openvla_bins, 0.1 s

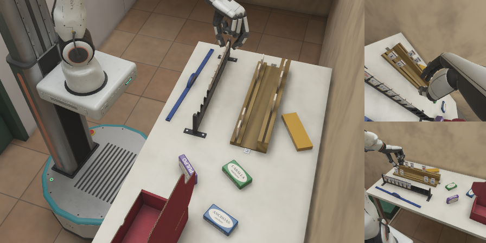R 172 -290 1439, 0 88 48, 95 15 -28, 27, tips 21 42 176, 33 90 178, 9 91 178, -14 57 91, -30 56 82. Base. Camera 1118, -2 -66 -75

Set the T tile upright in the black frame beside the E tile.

142 122 139 128 128 128 51 128 128 128 128 128 128 128 128 128 128 128 128 128 128 128 128 128 128
